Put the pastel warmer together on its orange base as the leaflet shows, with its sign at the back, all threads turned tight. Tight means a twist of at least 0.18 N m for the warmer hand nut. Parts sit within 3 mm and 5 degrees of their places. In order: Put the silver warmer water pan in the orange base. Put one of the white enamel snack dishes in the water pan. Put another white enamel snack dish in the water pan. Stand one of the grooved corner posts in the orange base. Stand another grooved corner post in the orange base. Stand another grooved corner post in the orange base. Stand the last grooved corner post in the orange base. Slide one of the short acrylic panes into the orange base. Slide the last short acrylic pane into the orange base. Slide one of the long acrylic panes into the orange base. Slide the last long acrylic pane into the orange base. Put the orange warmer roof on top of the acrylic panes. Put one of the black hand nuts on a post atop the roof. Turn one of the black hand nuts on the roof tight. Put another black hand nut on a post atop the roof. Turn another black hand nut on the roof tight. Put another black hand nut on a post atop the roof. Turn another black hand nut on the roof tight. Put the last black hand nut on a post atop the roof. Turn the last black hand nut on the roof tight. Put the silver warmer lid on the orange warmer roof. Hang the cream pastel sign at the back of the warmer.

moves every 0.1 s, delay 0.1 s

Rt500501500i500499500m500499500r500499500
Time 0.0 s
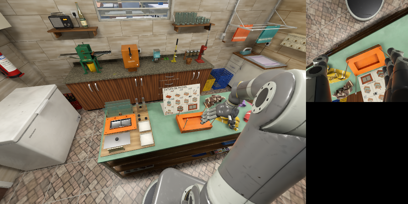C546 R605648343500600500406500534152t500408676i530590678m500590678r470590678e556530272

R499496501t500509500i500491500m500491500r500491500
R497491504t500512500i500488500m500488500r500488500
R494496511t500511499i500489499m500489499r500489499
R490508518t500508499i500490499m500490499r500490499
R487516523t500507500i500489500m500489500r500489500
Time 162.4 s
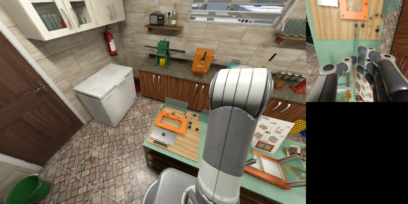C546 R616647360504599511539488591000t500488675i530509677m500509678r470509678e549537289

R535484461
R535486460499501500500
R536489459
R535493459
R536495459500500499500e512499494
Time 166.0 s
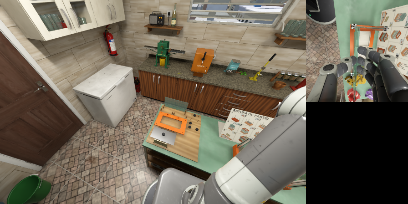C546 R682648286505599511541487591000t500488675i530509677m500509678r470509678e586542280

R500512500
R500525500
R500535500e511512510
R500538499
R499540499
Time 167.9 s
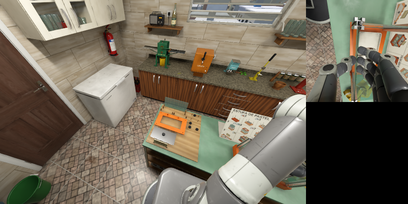C546 R682683286505599512541487590001t500486676i530510678m500510679r470510678e600555286

Rt500495500i500506500m500508500r500507500
Rt500494500m500506500
Rt500497500
hold
hold
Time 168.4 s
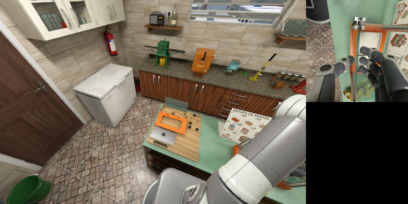C546 R682683286505599511541487591014t500480676i530517678m500517678r470517678e600555286

hold
hold
hold
R499486501e493495502
R497473503
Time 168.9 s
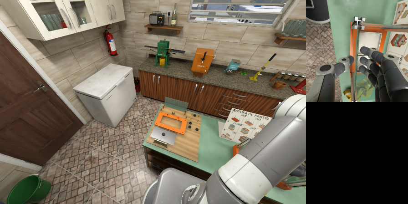C546 R682683286505599511541487590014t500480676i530517678m500518678r470518678e598554287

R490469512500500501500
R483472520
R477478530501500502500
R470485538
R467492541501500502500
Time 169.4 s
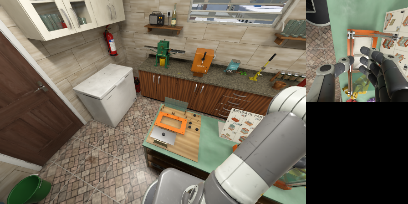C546 R673668296504599513541487590014t500481676i530517678m500518678r470518678e585546287

R466499542500499502500e476496512
R467503542500499503500e479499513
R467505542501499503500e481499511
R467505542e481499510
R466504541501499502500e482500511
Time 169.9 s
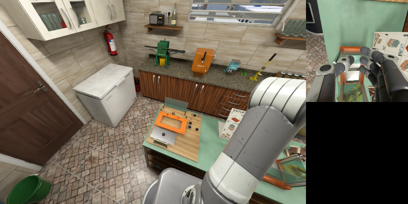C546 R655668319500599514540487591014t500481676i530517678m500518678r470518678e573544293

R466504542
R467505542501500502500
R466505542501500503500
R466505542501499502500
R467504542502499502500
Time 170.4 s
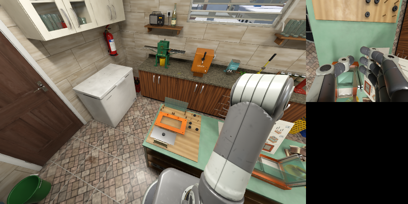C546 R636671342497599515540488591014t500481676i530517678m500518678r470518678e564546299

R467504542e484507513
R467505541501500502500e483508514
R466505542501499502500e485509514
R466504542502499502500e486509513
R467504541
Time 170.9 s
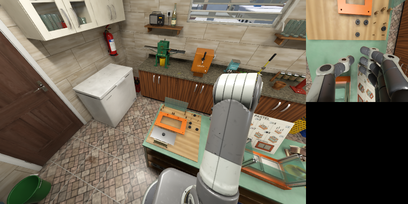C546 R617674365493598516539488591014t500481676i530517678m500518678r470518678e555550307

R467504541501500502500
R466505542501499502500
R467505542502499502500
R466505541502500502500
R467504541501500502500e487518516
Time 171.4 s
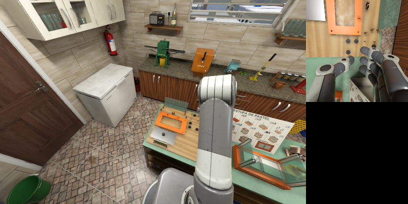C546 R598676388490598518539488591014t500481676i530517678m500518678r470518678e548558314

R467504542501499502500e487519516
R467505542502499502500e489520515
R467505542502500502500
R467504541502500502500
R466504541502499502500
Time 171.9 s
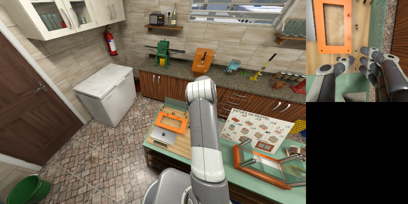C546 R580679411486597519539488591014t500481676i530517678m500518678r470518678e542570324

R466505542502499502500
R467505542
R467504542502500502500
R468505541502500502500
R472508537502500502500
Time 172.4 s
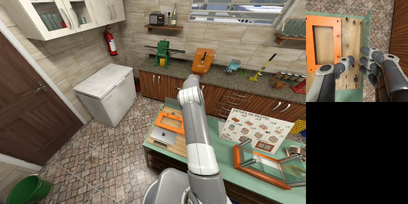C546 R561681434483596520538488592014t500481676i530517678m500518678r470518678e541588332

R478511530
R486515519
R494516509502500501500
R499510504
hold
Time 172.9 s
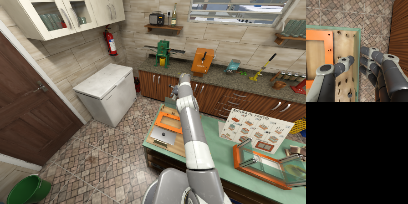C546 R552688446481596521538487591014t500481676i530517678m500518678r470518678e543602337

hold
hold
R502508503498499501500
R503517505496499502500
R503521504
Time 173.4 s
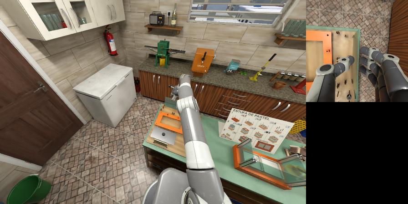C546 R552690447480596520538489592014t500481676i530517678m500518678r470518678e548611338

R501516502
R499507500
R500502500500500500500
R501501500
Rt500504500i500497501m500495500r500495500
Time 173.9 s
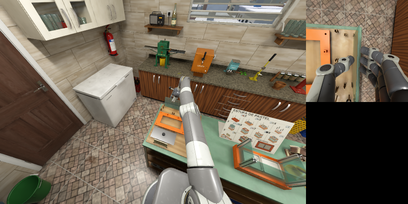C546 R552696447479596518538491592014t500481676i530517678m500518678r470518678e550617338

Rt500505500i500496501m500494500r500494500
Rt500505500
Rt500505500i500494500m500494500r500494500
Rt500505500i500494500m500494500r500494500
Rt500505500i500494500
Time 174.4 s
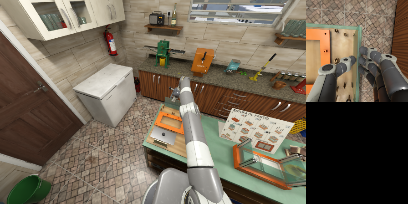C546 R552696447479596518538491592002t500486676i530512679m500511679r470511679e550616338

Rt500505497i500497498m500497498r500498498
Rt500516492i500493496m500492496r500493496
Rt500525486i500488493m500488493r500488493
Rt500526485i500487493m500486493r500487493
Rt500526486i500486494r500486494
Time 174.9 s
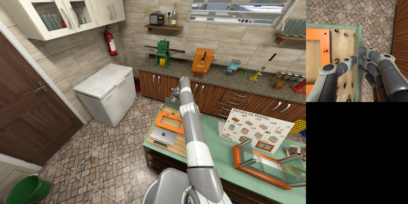C546 R552696447479596518538491592000t500488675i530510678m500509678r470509678e550616338

Rm500486494
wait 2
R500486500
R501473500
R502466497
R506468493
R515474487
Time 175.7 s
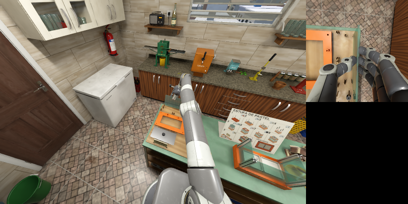C546 R553686447479596518538491592000t500488675i530510678m500509678r470509678e548606337

R523482480e491462492
R528484474e492461490
R533482470
R537481467500501500500
R539482466
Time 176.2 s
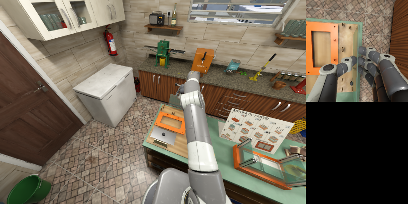C546 R568675434479596519538490592000t500488675i530510678m500509678r470509678e547584331

R538482467
R537482468499500499500
R537482468
R538481467e510479486
R538481467499501500500e510481486
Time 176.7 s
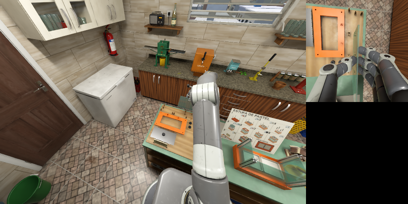C546 R588666416479596520539489592000t500488675i530510678m500509678r470509678e552568322

R538482467e512483486
R537482467
R538482467499500499500
R538482467
R538482467
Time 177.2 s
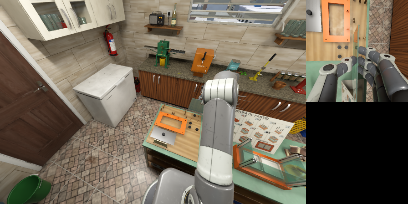C546 R609656398480596520540489591000t500488675i530510678m500509678r470509678e560559314

R538485467500501500500
R539488466
R539489466e517495490
R539491466e517498491
R539492466e519498490
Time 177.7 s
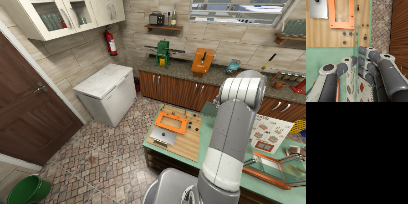C546 R630649380480596521540489591000t500488675i530510678m500509678r470509678e570555307

R539492466e520499490
R539491465
R539492465500501500500
R539491465
R539492466
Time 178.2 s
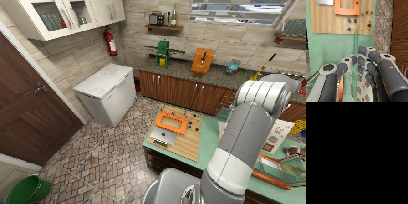C546 R652645361480596521541489590000t500488675i530510678m500509678r470509678e582554301

R539492466500500499500
R539492466
R539492465e524510491
R539492465500501500500
R539492466
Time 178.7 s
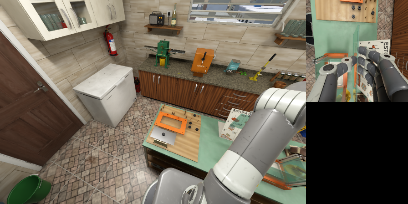C546 R674640342481596521541488590000t500488675i530510678m500509678r470509678e596559295

R539493465
R538495466
R535498469
R529503475
R522507481501501499500
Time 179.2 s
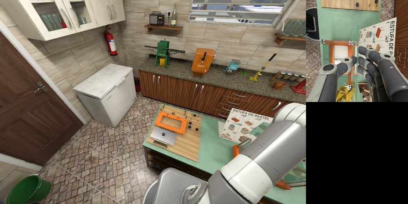C546 R694638324480596521542488590000t500488675i530510678m500509678r470509678e613568286

R513511488
R505515494
R501513499
R500506500
R500500500
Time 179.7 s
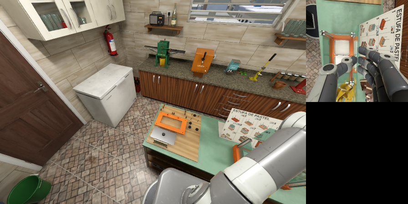C546 R699645320481596522542487590000t500488675i530510678m500509678r470509678e616571284

hold
hold
R499500499499500499500
R499502498499500498500
R498504498500501498500
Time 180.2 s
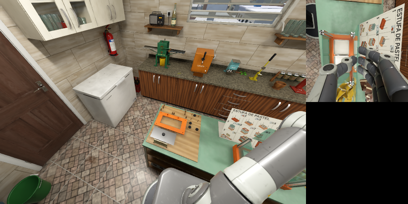C546 R699645319482596522542488590000t500488675i530510678m500509678r470509678e615570285

R498505499e495498505
R499505500
R500505500
R500505499
R500505499
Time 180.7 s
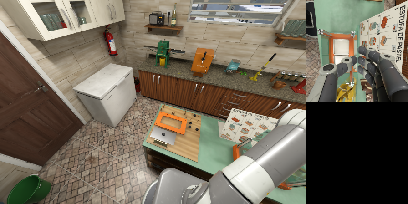C546 R699648319483596522543487589000t500488675i530510678m500509678r470509678e614570286

R500503500
hold
hold
R500501500
R500512500
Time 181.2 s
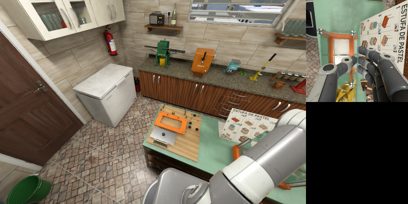C546 R699649319483596522543487589000t500488675i530510678m500509678r470509678e614570286

R500524500
R500533500
R500538499500500499500
R500540499
R500539500
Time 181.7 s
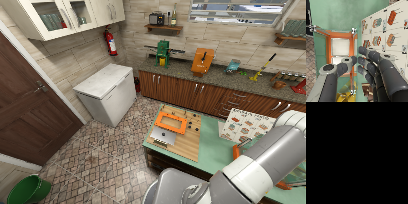C546 R699666319483596522543487589000t500488675i530510678m500509678r470509678e616576289

R500537500e505515507
R500533499e504514507
R499525499
R499516500
R500508500
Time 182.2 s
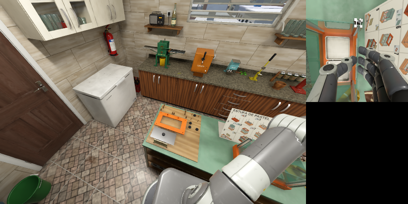C546 R699684319483596522543487589000t500488675i530510678m500509678r470509678e619583291

hold
hold
hold
Rt500513494i500493497m500492497r500493497
Rt500500499i500499500m500499500r500499500
Rt500498500i500501500m500501500r500501500
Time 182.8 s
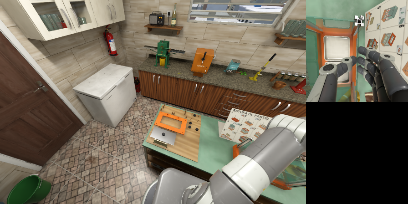C546 R699685319484596522543487589000t500487675i530510678m500510678r470509678e619583291

Rt500498500i500503500m500503500r500503500
Rt500497500i500504500m500504500r500504500
Rt500495500i500506500m500507500r500507500
hold
Rt500497500
